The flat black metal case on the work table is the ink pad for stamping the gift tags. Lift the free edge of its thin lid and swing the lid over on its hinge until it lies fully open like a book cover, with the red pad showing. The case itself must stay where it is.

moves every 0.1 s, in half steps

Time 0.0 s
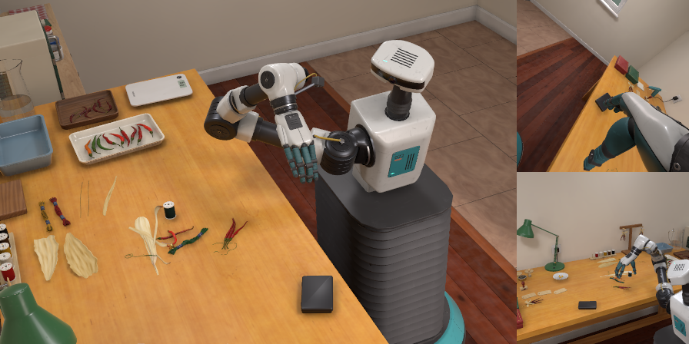C533 R506761654500600500534500406096t515488623i521606624m504606625r487607622l472604602e455763724

R503494503
R503492503e496504490
R503486503e493500490
R503476506e491490489
R503466506e489482489
R503458506497500500500e486472486
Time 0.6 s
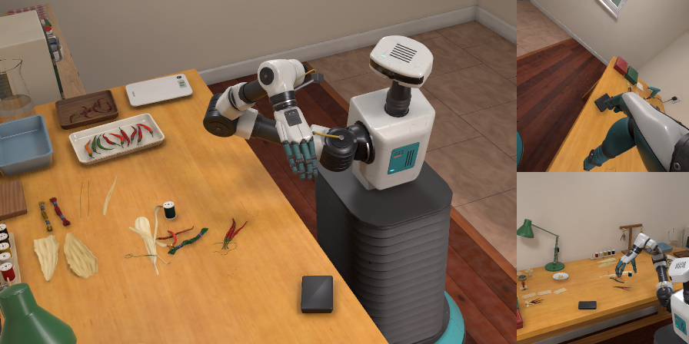C533 R506759655500600500534500406096t515488623i521606624m504606625r487607622l472604602e455760724

R504452504e487464487
R504446504e492448500
R503438503e502426521
R504438501e503428520
R504444501e494444503
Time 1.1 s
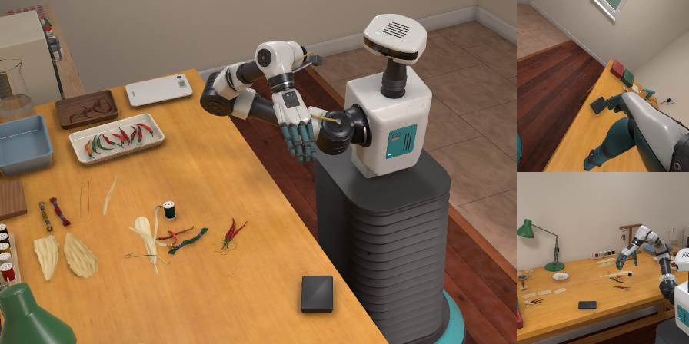C533 R506746655500600499534499406096t515488623i521606624m504606625r487607622l472604602e455744729

R504450501e486458489
R504452499e486460489
R504450499e490454496
R506448500e494448500
R506450503e490454496
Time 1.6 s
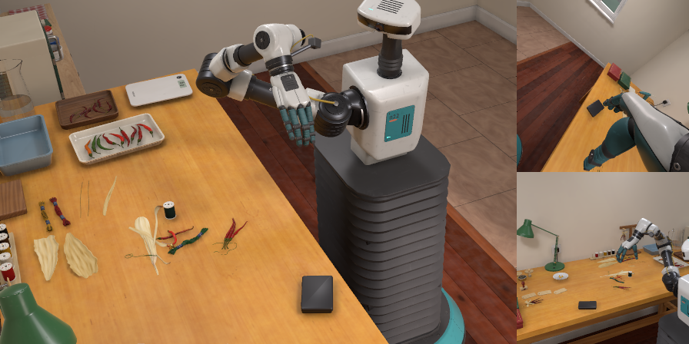C533 R506736655501600499534499406096t515488623i521606624m504606625r487607622l472604602e454731730

R504448501e491452497
R506450500e490454493
R504448499e494448500
R506450500e494450497
R504450499e493452496
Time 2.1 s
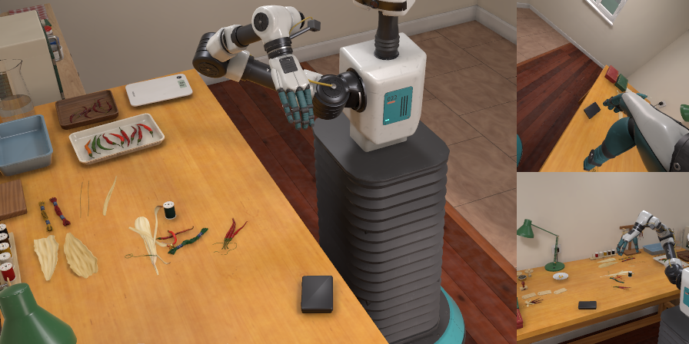C533 R506723656500600499534499406096t515488623i521606624m504606625r487607622l472604602e454717732

R506452497e491458492
R506454497e493458493
R506454497e494454497
R506452500e496454499
R506448500e499448501
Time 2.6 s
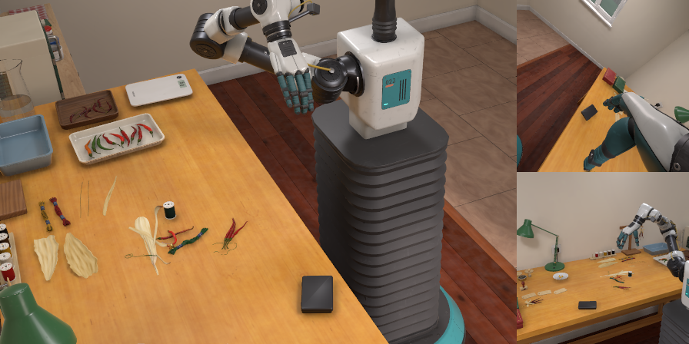C533 R506713655500600499534499406096t515488623i521606624m504606625r487607622l472604602e453704733

R504450499e496452496
R506452497e493456493
R506454497e493458493
R506454497e494458494
R506456497501500501500e493462490
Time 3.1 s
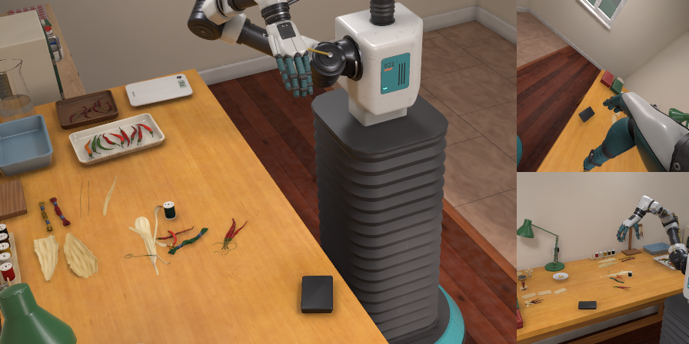C533 R506702655500600499534499406096t515488623i521606624m504606625r487607622l472604602e454691735

R506452497e491460489
R506448497e494452494
R506446497e496452496
R506448497e494456492
R507450496e491460489
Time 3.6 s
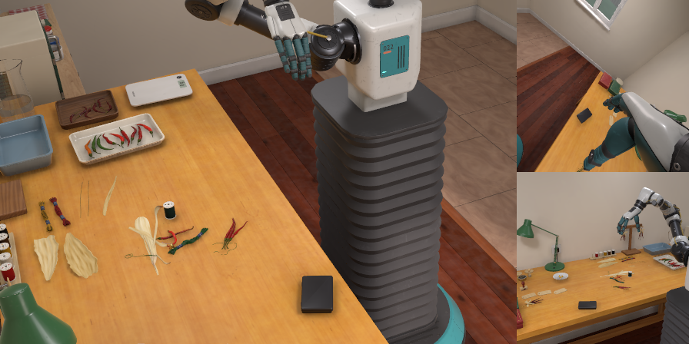C533 R506691655500600499534499406096t515488623i521606624m504606625r487607622l472604602e454678736

R507452496e491462489
R506454497e490468485
R506460497e481484473
R506468497e475500465
R506478497e483502472
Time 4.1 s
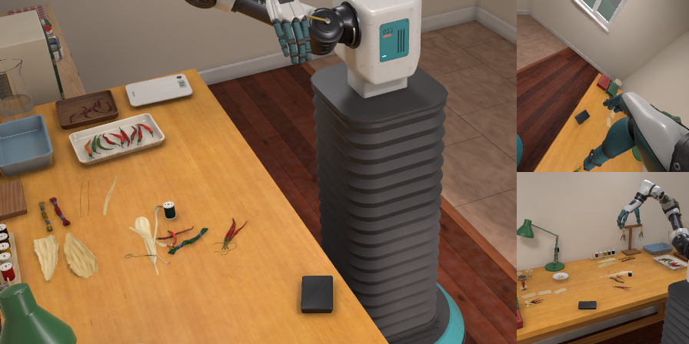C533 R506682655500600499534499406096t515488623i521606624m504606625r487607622l472604602e452670733

R506486497e491502486
hold
hold
hold
hold
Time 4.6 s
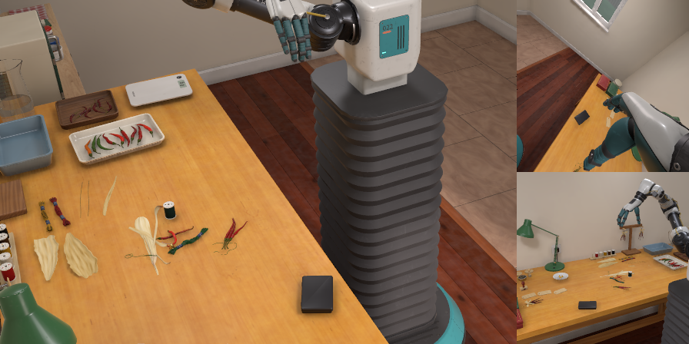C533 R506681655500600499534500406096t515488623i521606624m504606625r487607622l472604602e451669732

R506496494501500499500
R506496491
R507498487501502496500
R508498483
R510502479500504494500
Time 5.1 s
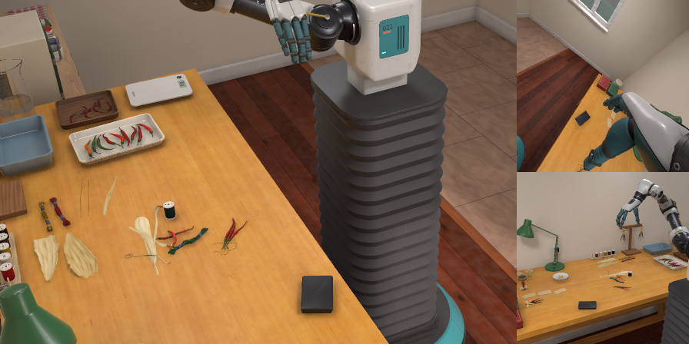C533 R506681653502600500533499406096t515488623i521606624m504606625r487607622l472604602e451670730

R511502474501504493500
R512504470501504490500
R514506466503504489500
R515510462503506489500
R516512457504508487500
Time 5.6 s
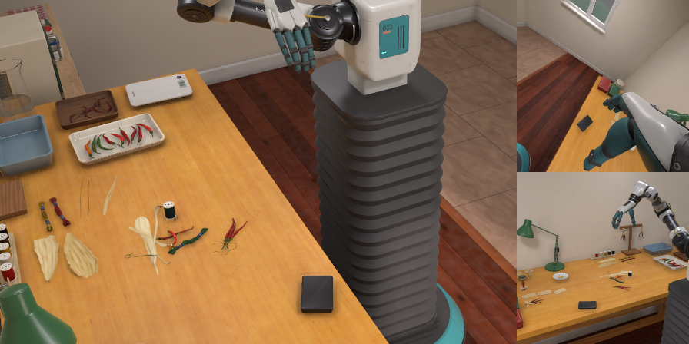C533 R508684646510599502530498404096t515488623i521606624m504606625r487607622l472604602e449675721

R518514453503508486500
R519516452503508483500
R520520447504510482500
R520524445505512480500
R525528443507512479500
